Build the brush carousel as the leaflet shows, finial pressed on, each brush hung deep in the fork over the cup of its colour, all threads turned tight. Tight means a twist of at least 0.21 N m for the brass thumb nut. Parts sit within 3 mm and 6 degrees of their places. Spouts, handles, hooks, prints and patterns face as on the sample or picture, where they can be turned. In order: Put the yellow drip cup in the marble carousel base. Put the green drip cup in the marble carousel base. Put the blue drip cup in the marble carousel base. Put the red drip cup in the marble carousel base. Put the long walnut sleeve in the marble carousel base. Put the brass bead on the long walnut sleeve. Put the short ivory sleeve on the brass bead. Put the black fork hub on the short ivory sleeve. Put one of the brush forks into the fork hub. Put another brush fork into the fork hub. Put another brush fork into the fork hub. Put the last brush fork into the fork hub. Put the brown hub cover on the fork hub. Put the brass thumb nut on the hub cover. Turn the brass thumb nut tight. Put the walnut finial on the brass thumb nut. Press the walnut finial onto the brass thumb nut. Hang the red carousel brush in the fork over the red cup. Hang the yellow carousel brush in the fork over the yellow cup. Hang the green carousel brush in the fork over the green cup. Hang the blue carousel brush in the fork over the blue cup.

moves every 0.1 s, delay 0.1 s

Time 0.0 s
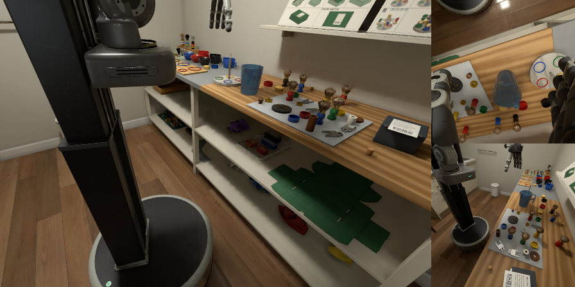C534 R509513511500600500474500597152t500408676i530590678m500590678r470590678e479409424

hold
B504500505
B516500517
B531501534
R502501502 B544502548
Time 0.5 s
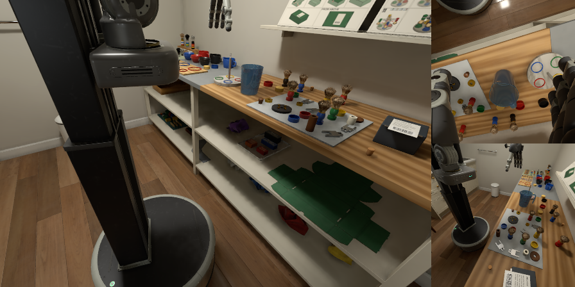C534 R509513517500600500469500595152t500408676i530590678m500590678r470590678e484409428

B553503557
B556503560
B555503558
B549502552
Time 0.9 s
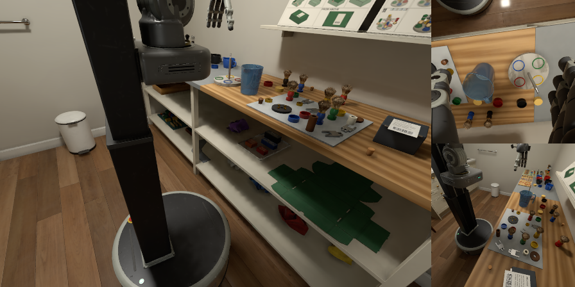C534 R508513537500600500453500588152t500408676i530590678m500590678r470590678e499409445

B539502542
R499500499 B525501528
B511500511
R500499498
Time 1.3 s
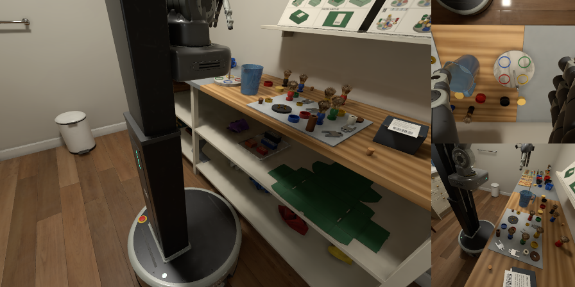C534 R506513548500600500445500583152t500408676i530590678m500590678r470590678e506410455

hold
hold
hold
hold
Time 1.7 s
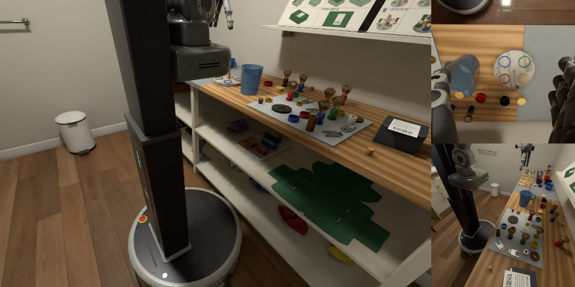C534 R507513547500600500445500583152t500408676i530590678m500590678r470590678e506409455

hold
hold
Ri500506497r500506497
Ri500517492r500517492
Ri500522488r500522488
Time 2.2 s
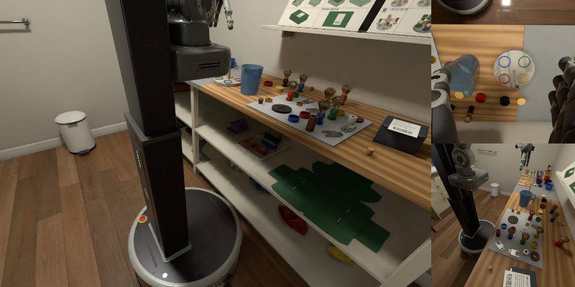C534 R507513547500600500445500583152t500408676i530593677m500590678r470593677e506409455

Ri500522487r500522487
Ri500517488r500517488
Ri500513490r500513490
hold
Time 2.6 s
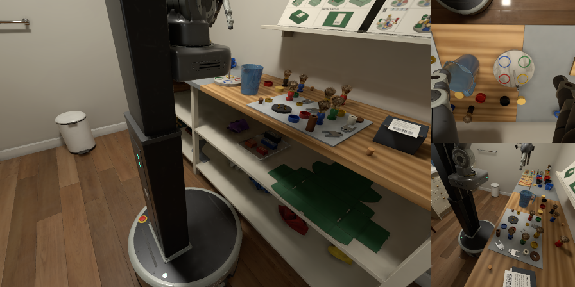C534 R507513547500600500445500583152t500407676i530619662m500590678r470619662e506409455

hold
R504501497500502500500t500504500m500496500
R509503494500504500500t500512500m500488500
R517506489500507500500
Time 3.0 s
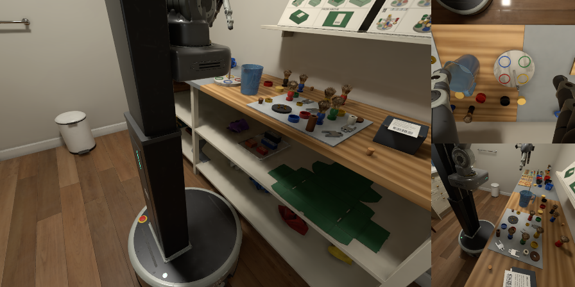C534 R508514546500600500447500585152t500410676i530624657m500587679r470624657e506409454

R524509484500511500500t500510499m500490499
R533512478500515500500t500508499m500490499
R539513474500517500500t500507500m500489500
R542515472500518500500t500507500m500488500
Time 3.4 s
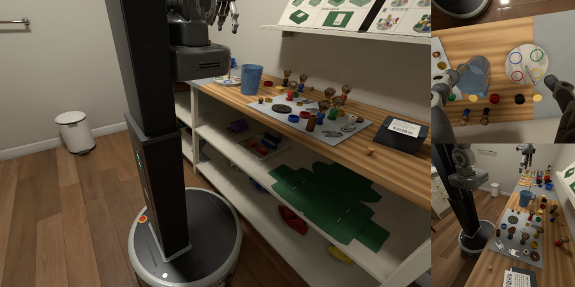C534 R520518539500600500463500593125t500423676i530624657m500572678r470624657e507408449

R542516471500519500500t500507500m500487500
R543515471500519500500t500507500m500488500
R543515471500519500500t500508500m500488500
R543516471500519500500t500508499m500488500
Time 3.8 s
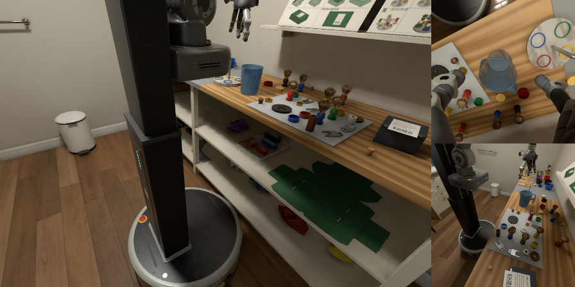C534 R539525527500600500491499600103t500431676i530624657m500557678r470624657e510407445

R542516471500519500500t500509499m500488500
R542515472499519499500t500509500m500488500
R543515471499519499500t500510500m500495500
R543516471500519500500t500510500m500495500
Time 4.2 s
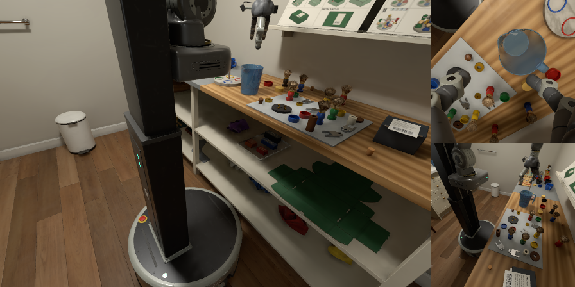C534 R558532514500600500521500598079t500440676i530624657m500543678r470624657e516409444

R543516471500519500500t500510500m500496500
R543515472500519499500t500512500
R542515472500519499500t500512500
R542516471500519499500t500503500m500493499
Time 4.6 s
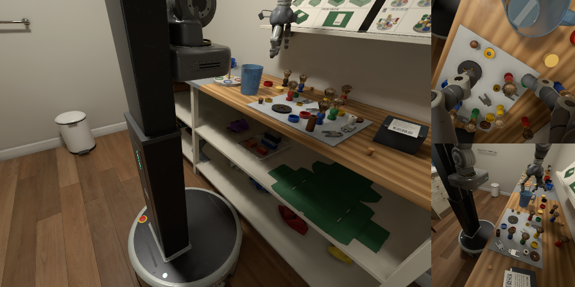C534 R577539502499600500549500587064t500452676i530624657m500539678r470624657e524412443

R543515471500519499500t500511498i500497503m500480495r500497503
R542515471500519500500t500502500i500500499m500498500r500500499
R542516472500519500500t500503500i500501499m500507501r500501499
R543516472500519499500
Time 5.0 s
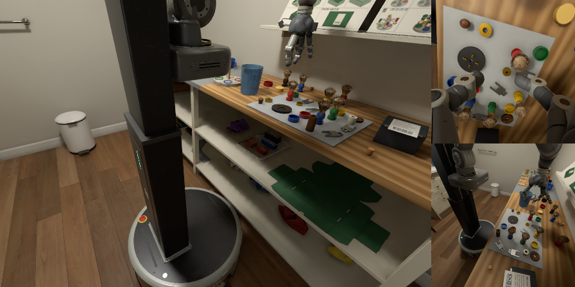C534 R596546489499600500572500569047t500459675i530623659m500530676r470623659e535418443

R543515472500519499500m500506501
R542515471500519499500
R542516471500519499500
R543516471500519499500
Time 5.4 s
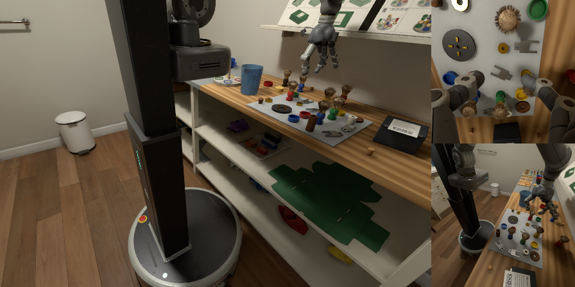C534 R615553477499600500589501545055t500459676i530625657m500538678r470625657e546426442

R543516472500519499500
R542516471500519499500
R541517472500518499500
R536522476500516499500
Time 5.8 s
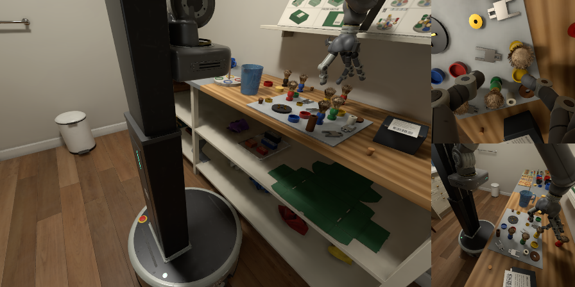C534 R635560465499600500599501517055t500459676i530625657m500538678r470625657e557438441

R529529481500513499500
R518533488500508499500
R509533494500504499500
R503525499
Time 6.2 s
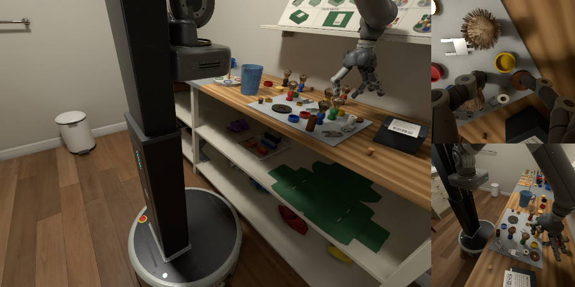C534 R646573457499600500600501500055t500459676i530625657m500538678r470625657e566451440

R500516501
R499507501
hold
hold
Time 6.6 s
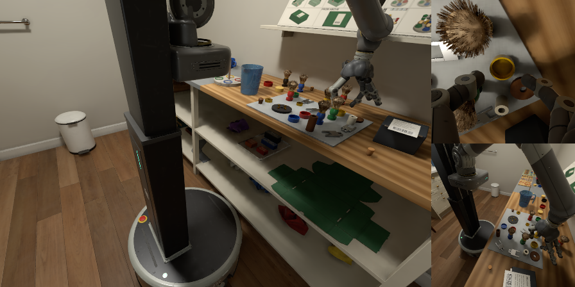C534 R646579457500600500600500499055t500459676i530625657m500538678r470625657e567453441

hold
hold
R499504501
R499509501
R499516501
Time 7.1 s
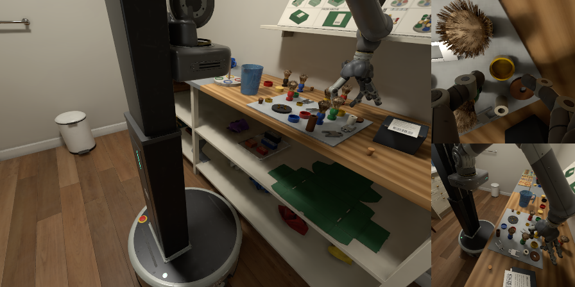C534 R646581458500600500600500499055t500459676i530625657m500538678r470625657e568454441

R499519501
R499516500
R500510500
hold
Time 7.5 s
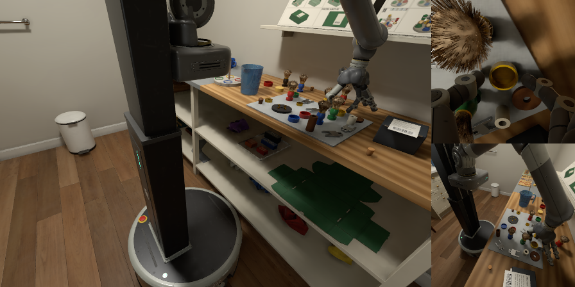C534 R646587458500600500600500499055t500459676i530625657m500538678r470625657e569458441

hold
hold
R500500500t500504500m500496500
Rm500495500
Rt500504500m500495500
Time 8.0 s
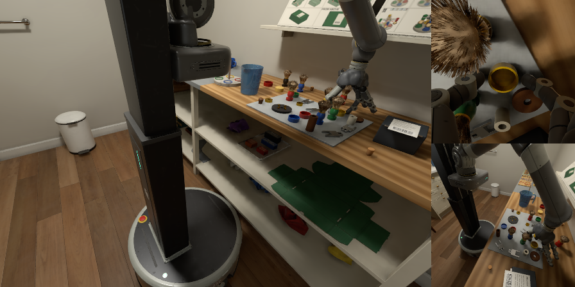C534 R646588458500600500600500499052t500461676i530625657m500537678r470625657e569458441

Rt500505500m500495500
Rm500495500
Rt500505500m500495500
Rt500501500i500499501m500497499r500499501
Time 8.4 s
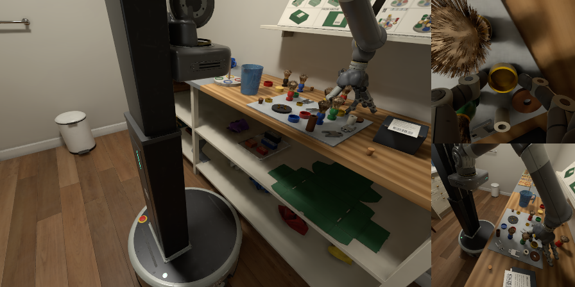C534 R646588458500600500600500499043t500465676i530625657m500532678r470625657e569458441

Rt500505498i500496503m500490497r500496503
Rt500510497i500493506m500484495r500493506
Rt500512497i500493506m500483495r500493506
Ri500492506m500483495r500492506
Ri500492506r500492506
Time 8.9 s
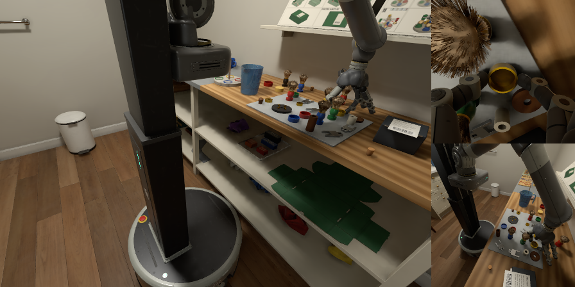C534 R646588458500600500600500499040t500466675i530618662m500530678r470618662e569458441

Ri500492506r500492506
Ri500492505r500492505
Ri500492505r500492505
R500499500i500493504r500493504
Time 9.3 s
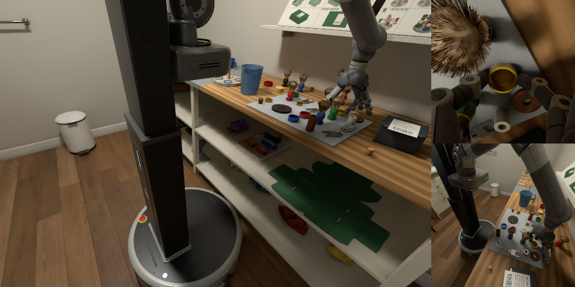C534 R646588458500600500600500499040t500466675i530608670m500530678r470608670e569458441

R500493500i500492504r500492504
R499484500e496489495
R499469501i500494503r500494503
R498455503i500494502r500494502
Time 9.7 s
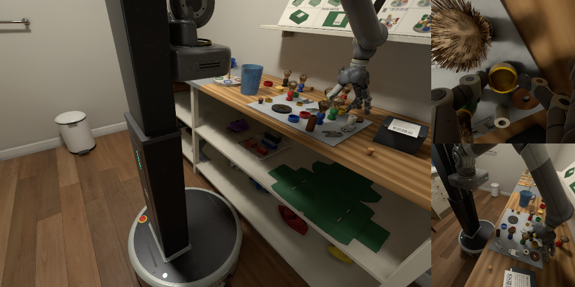C534 R645583458500600500600500499040t500466675i530600674m500530678r470600674e567454440

R492446509
R486444516
R478449525
R472458534500499501500
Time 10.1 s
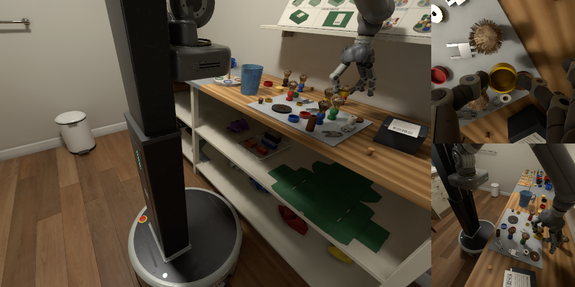C534 R641560463501600500600499499040t500466675i530594676m500530678r470594676e557438442

R467470541
R463479545500499501500
R461487547500498501500
R460492547
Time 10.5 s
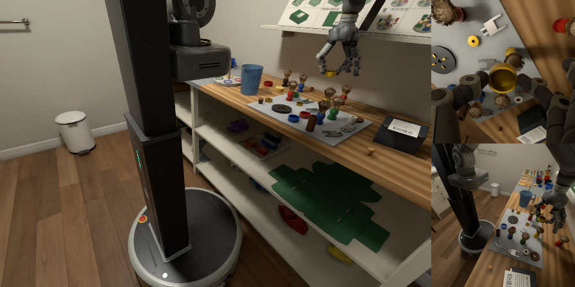C534 R626548481501600501600499501040t500466675i530594676m500530678r470594676e545428448

R460494548
R460494548500499500500
R460494548500498500500
R460494547500498501500
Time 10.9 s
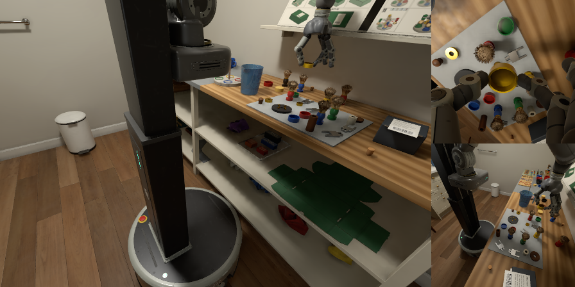C534 R608545502501600500600499503040t500466675i530594676m500530678r470594676e536424456

R460493548
R460494548500499501500
R460494548500498500500
R460494548
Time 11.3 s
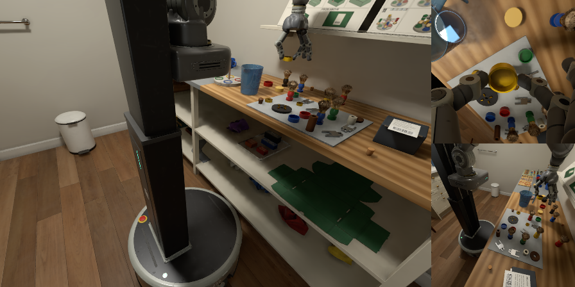C534 R589542523500600500600500505040t500466675i530594676m500530678r470594676e527423464

R460494547500499500500
R460495547500499501500
R460494548501498501500
R461494548
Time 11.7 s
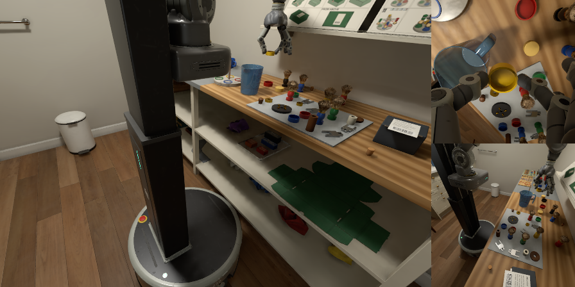C534 R571540544500600500600500507040t500466675i530594676m500530678r470594676e521425473

R460494547500499500500
R460495547500499500500
R460496548
R461500547501498500500
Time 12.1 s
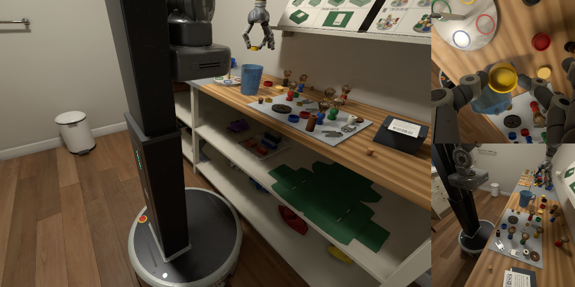C534 R553537564500600500600500508040t500466675i530594676m500530678r470594676e514431483

R461508546
R463518544500499500500
R468531539500499500500
R473543533501499500500
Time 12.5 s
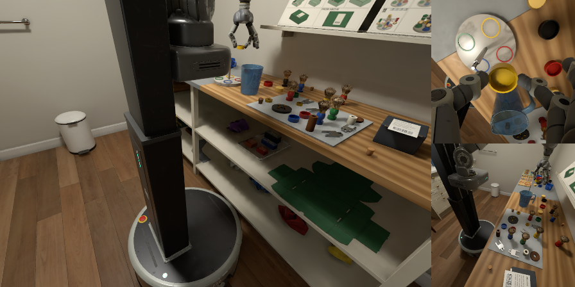C534 R536543584500600499599500510040t500466675i530594676m500530678r470594676e508445497

R481552524
R488556515e502535518
R495555507e505530513
R499549502e504525510
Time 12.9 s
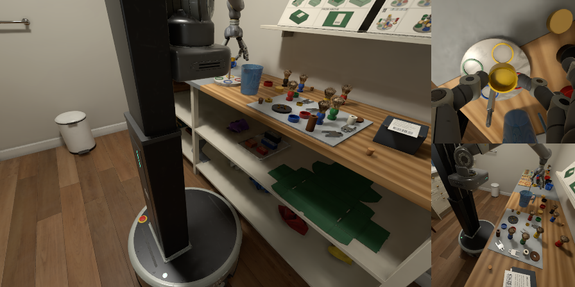C534 R528566593500600499599500511040t500466675i530594676m500530678r470594676e507461506

R500535500e503517506
R501522499e503510503
R501509499
hold
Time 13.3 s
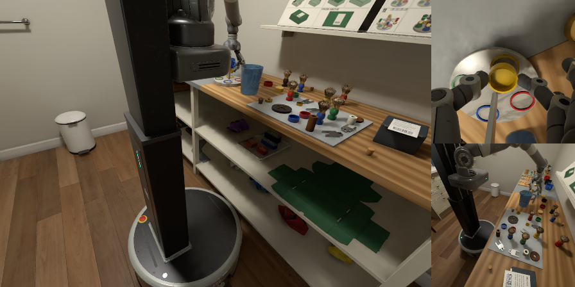C534 R528580594500600500599500511040t500466675i530594676m500530678r470594676e508467508

hold
hold
R501500500
R502503500
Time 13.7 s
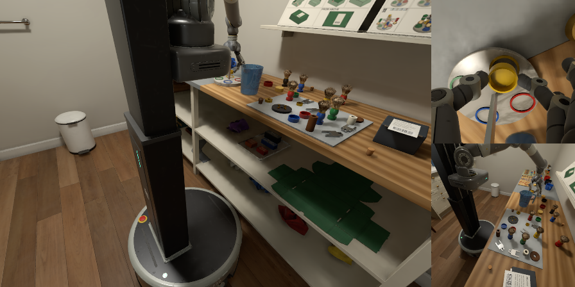C534 R528580594500600500599500511040t500466675i530594676m500530678r470594676e508466507

R502507500
R502509500
R501508501
R500506500
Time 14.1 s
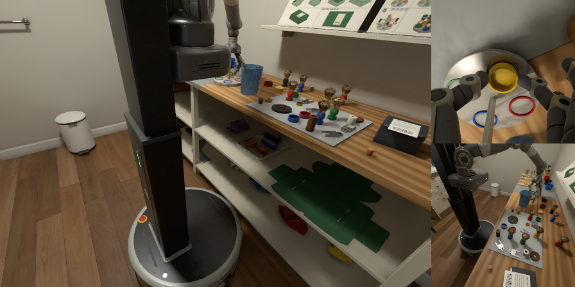C534 R528583594500600500599500511040t500466675i530594676m500530678r470594676e509469508

R500505500
R500504500
R500503499
R500502500
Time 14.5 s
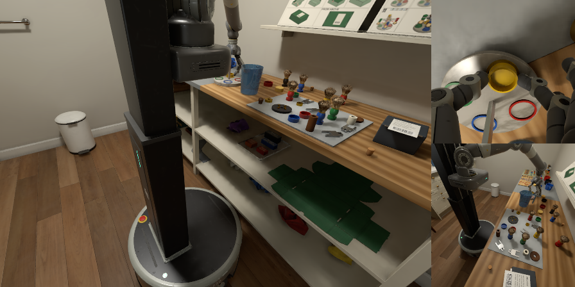C534 R528585594500600500599500511040t500466675i530594676m500530677r470594676e509470508

hold
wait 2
Rt500509498m500487497
R500499499t500503499m500496499
Rt500499500m500501500
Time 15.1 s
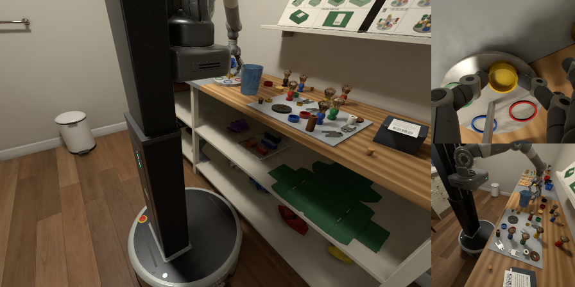C534 R528585594500600500599500511041t500466675i530594676m500531678r470594676e509470509

Rt500498500m500502500
Rt500496500m500503500
R500499500t500496500m500503500
R500493500i500504498m500503500r500504498
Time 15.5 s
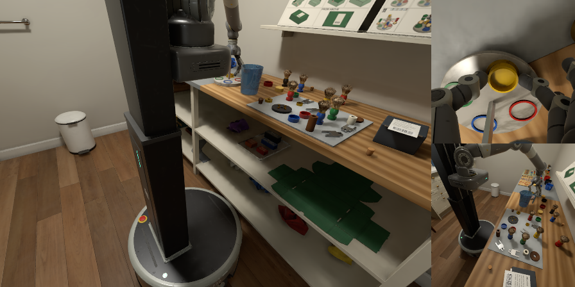C534 R528585594500600500599500511047t500464675i530594676m500534678r470594676e509470508

R500484500i500514493m500503500r500514493
R500470499i500522488r500523487
R501457499t500499500i500518489r500520488
R502446497i500514491r500513491
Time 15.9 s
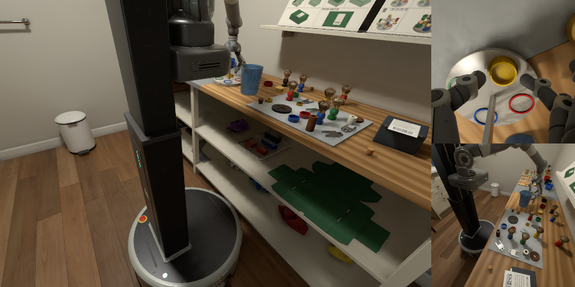C534 R528576594500600501599500511052t500461675i530611667m500537678r470611667e508462506

R503442493t500498500i500510492m500502500r500509493
R506442487500501500500i500507494r500507495
R509446480i500503497m500501500
R512460471500502500500i500503497
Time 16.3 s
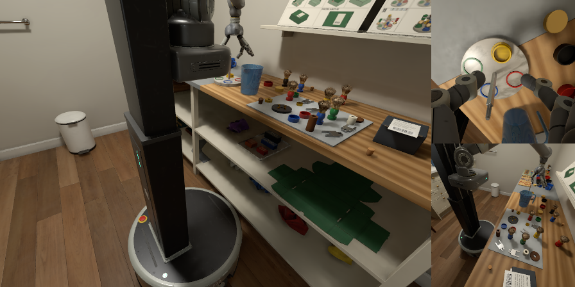C534 R530554591500600501599500510054t500460675i530620661m500538678r470623659e507450500

R516476463500503500500i500503497
R522493455501503500500i500503497r500502498
R528504450501503500500i500503497
R533509449501504500500i500506494
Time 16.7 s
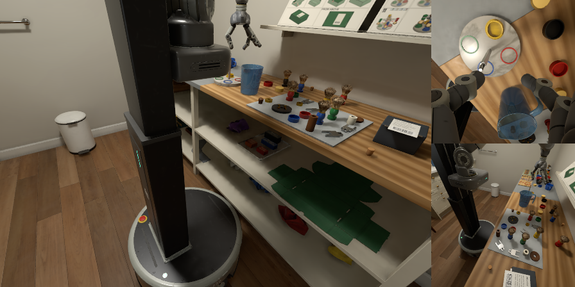C534 R539543573501600504600499506055t500460675i530618663m500538678r470623659e510430484

R536509452502504500500
R539509454502504500500
R541509454501504500500
R541509455501504500500
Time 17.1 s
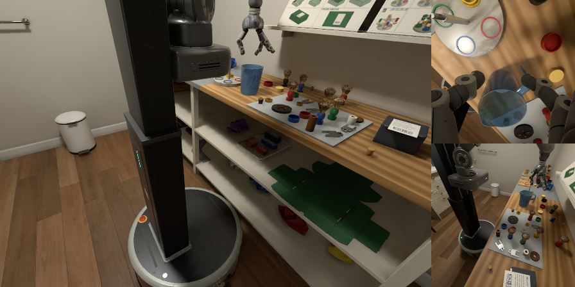C534 R556547552501600507600499500055t500460675i530619662m500538678r470623659e516424473

R541509456502504500500e521494478
R542509456502504500500
R542509455502504500500
R541509456502504500500
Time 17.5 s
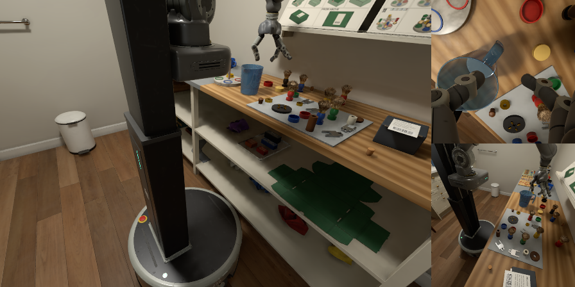C534 R574551533501600510600499494055t500460675i530619662m500538678r470623659e525422464

R541509457502504500500
R542513459501504500500
R543519463501504500500
R543530476502504500500
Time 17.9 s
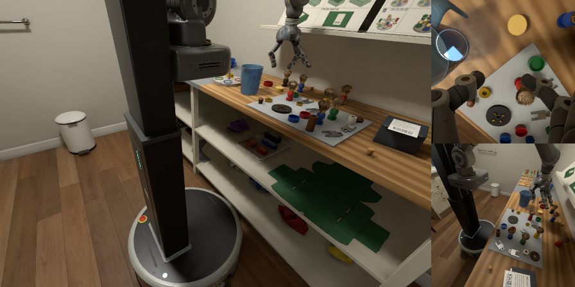C534 R593556514502599512599500488055t500460675i530619662m500538678r470623659e536425457

R541539489
R533542501
R525538509500501499500
R515527510
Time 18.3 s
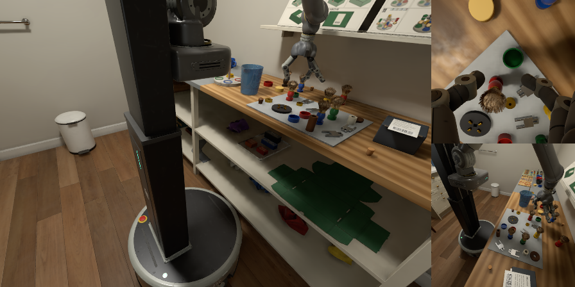C534 R610573511501599513599501485055t500460675i530619662m500538678r470623659e550440460

R508517508
R503507505
hold
R499500500
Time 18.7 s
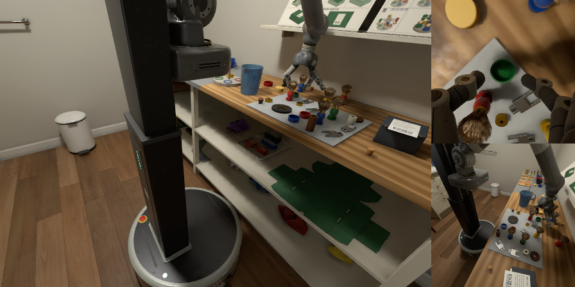C534 R613579514502599513599500485055t500460675i530619662m500538678r470623659e552444462

hold
R500500500
hold
R500502500
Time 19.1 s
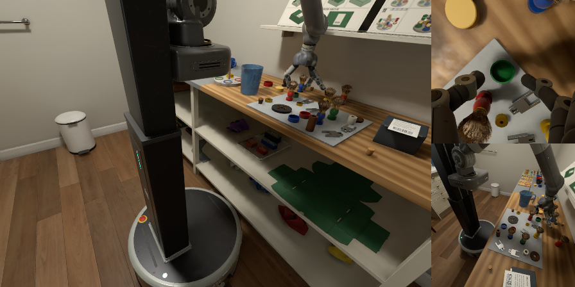C534 R613579514502599514599500485055t500460675i530619662m500538678r470623659e552444462

R500506500
R500513501
R500519501
R499518500
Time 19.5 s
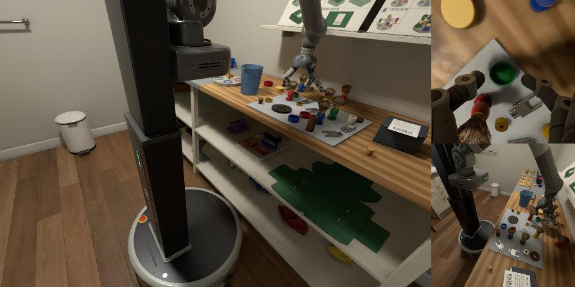C534 R613584514502599513599500485055t500460675i530619662m500538678r470623659e554447463

R499513500
R500507500
hold
hold
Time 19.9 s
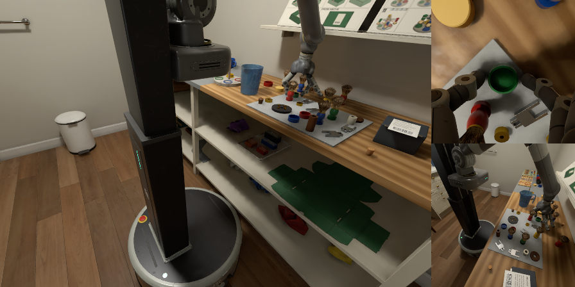C534 R613588514502599513599500485055t500460675i530619662m500538678r470623659e555450464

Rt500503500m500496500r500502498
Rt500504500m500495500
hold
Rt500504500m500495500
Rt500504500m500495500
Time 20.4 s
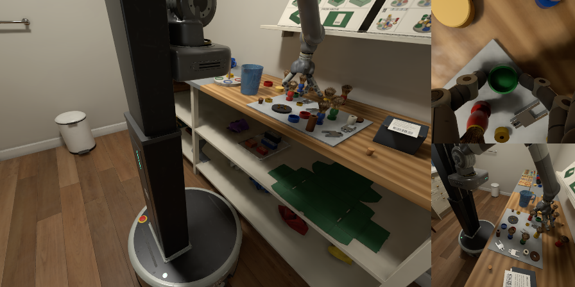C534 R613588514502599514599500485046t500463675i530619662m500533678r470622660e555449464

Rt500504500m500495500
Rt500501500m500497499
Rt500505499i500503497m500491497r500500499
Rt500509498i500499501m500484495r500496503
Rt500511497i500495504m500483495r500493506
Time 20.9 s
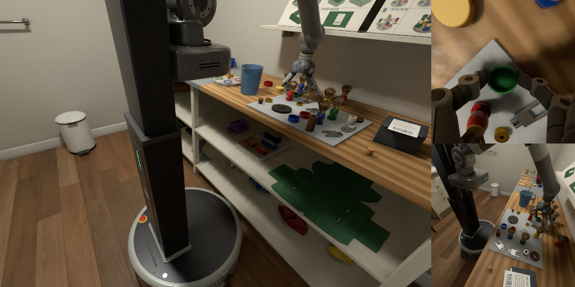C534 R613588514502599514599500485042t500465676i530617663m500530677r470618663e555449464

Rt500512497i500494504r500494505
Ri500494504m500484496r500495503
Ri500494504r500495503
Ri500492505
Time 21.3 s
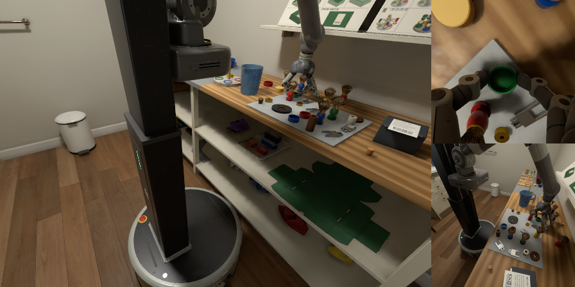C534 R613588514502599514599500485041t500466675i530610668m500530677r470607671e555449464

hold
R500499500i500494503m500483495r500504497
R500493500i500495502r500505497
R500485500i500495502
